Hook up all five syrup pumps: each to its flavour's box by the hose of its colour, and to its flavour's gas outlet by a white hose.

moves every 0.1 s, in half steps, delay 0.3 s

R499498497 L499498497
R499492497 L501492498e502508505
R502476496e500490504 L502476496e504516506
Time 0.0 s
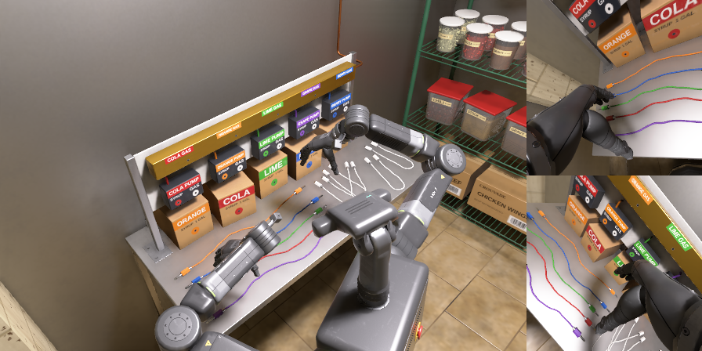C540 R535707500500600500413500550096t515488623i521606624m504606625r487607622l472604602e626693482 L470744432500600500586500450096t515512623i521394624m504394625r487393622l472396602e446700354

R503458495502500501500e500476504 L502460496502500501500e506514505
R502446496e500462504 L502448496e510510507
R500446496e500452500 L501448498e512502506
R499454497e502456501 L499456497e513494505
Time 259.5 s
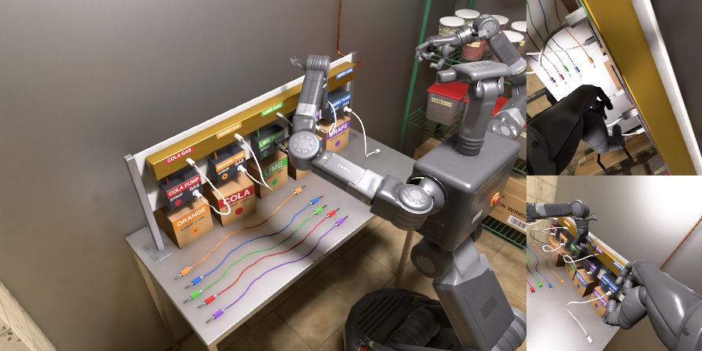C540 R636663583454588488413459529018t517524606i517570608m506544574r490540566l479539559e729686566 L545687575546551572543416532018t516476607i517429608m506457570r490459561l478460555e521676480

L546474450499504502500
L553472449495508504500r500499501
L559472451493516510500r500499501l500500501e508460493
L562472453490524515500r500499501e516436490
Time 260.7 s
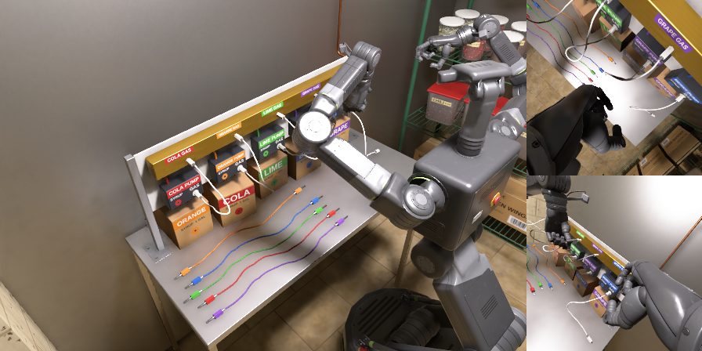C540 R636663583454588488413459529018t517524606i517570608m506544574r490540566l479539559e729686566 L577677549552570548570432524018t517476606i517430608m506456574r490460566l479461560e526654473

L536524496490530520500e539476525
L532530499487530520500
L529534501487528520500
L529540506489528521500
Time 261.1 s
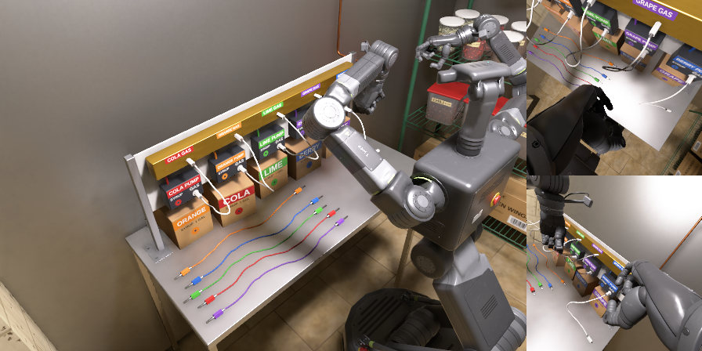C540 R636663584454588488413459529018t517524606i517570608m506544574r490540566l479539559e729686566 L586681546549581531583445513018t517476606i517430608m506456574r490460566l479461560e534645476

L528546507492530520500
L526554511496532521500
L525566513502534519500
L523574516504534518500
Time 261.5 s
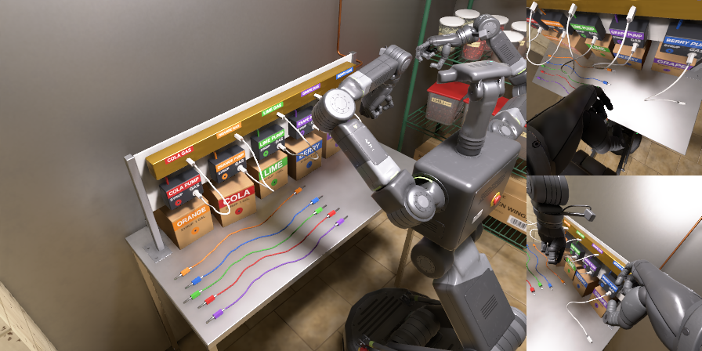C540 R636663583454588488413459529018t517524606i517570608m506544574r490540566l479539559e729686566 L591688546542589516590457500018t517476606i517430608m506456574r490460566l479461560e541644483

L519578519505532516500
L515584523505532516500
L513590527505534516500e515546541
L510592528506534519500e508570547
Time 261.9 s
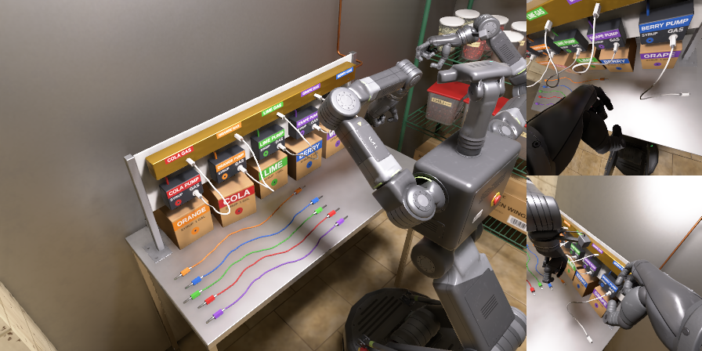C540 R636663583454588488413459529018t517524606i517570608m506544574r490540566l479539559e729686566 L597703549530595504593472476018t517476606i517430608m506456574r490460566l479461560e545648490

L505592530507532517500e498598548
L502590530505532516500e494608542
L500580527505530516500e499602533
Re500502500 L498564521506528514500e498586521
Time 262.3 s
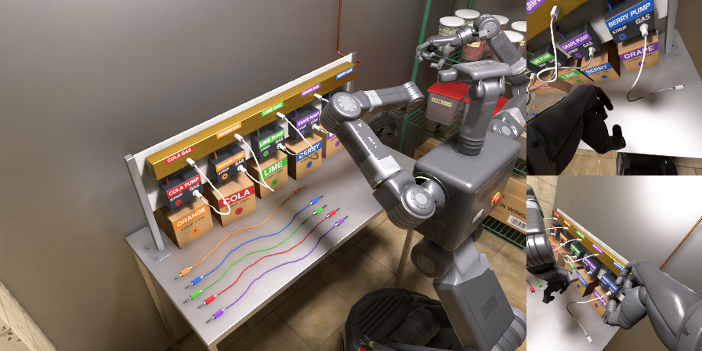C540 R636663583454588488413459529018t517524606i517570608m506544574r490540566l479539559e729686566 L600721554518598502587485453018t517476606i517430608m506456574r490460566l479461560e548658498

L498540513505520512500e501556512
L497518505503514508500e502528505
L499506502503508504500e501514503
L498502499
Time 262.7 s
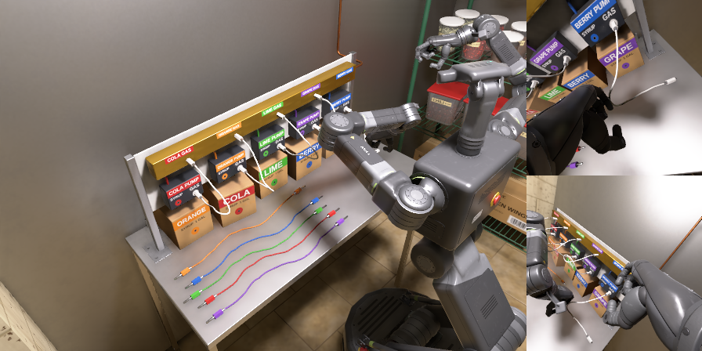C540 R636663584455588488413459529018t517524606i517570608m506544574r490540566l479539559e729686566 L600739560507600502576496435018t517476606i517430608m506456574r490460566l479461560e546679505

hold
hold
hold
B500497500
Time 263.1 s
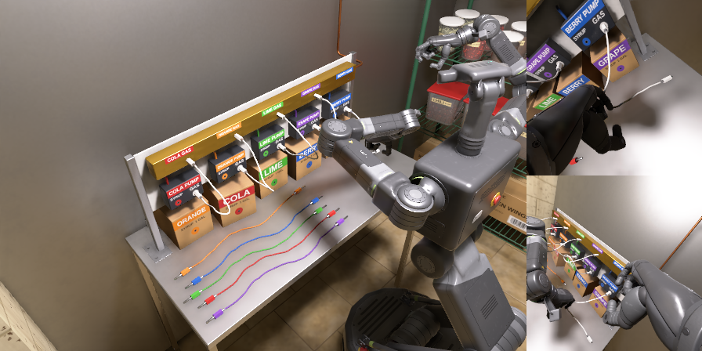C540 R636663583454588488413459529018t517524606i517570608m506544574r490540566l479539559e729686566 L600741561504600503571500430018t517476606i517430608m506456574r490460566l479461560e546683505

B500489500
B500477500
B499465500
B499457500
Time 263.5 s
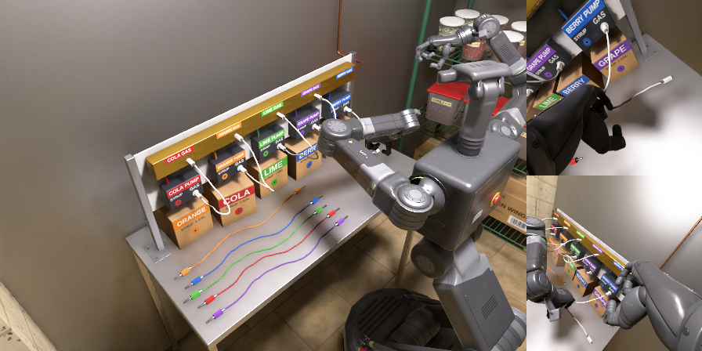C540 R636663583455588488413459529018t517524606i517570608m506544574r490540566l479539559e730686567 L600741562504600503571500430018t517476606i517430608m506456574r490460566l479461560e546683506

B499453500
B499453500
B499456500
B500464500
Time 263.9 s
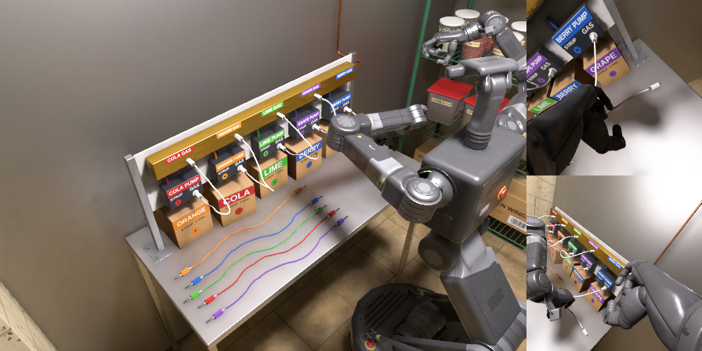C540 R646663592455588488413459529018t517524606i517570608m506544574r490540566l479539559e740686575 L610741570504600503571500430018t517476606i517430608m506456574r490460566l479461560e557683514

B500473500
B500485500
hold
hold
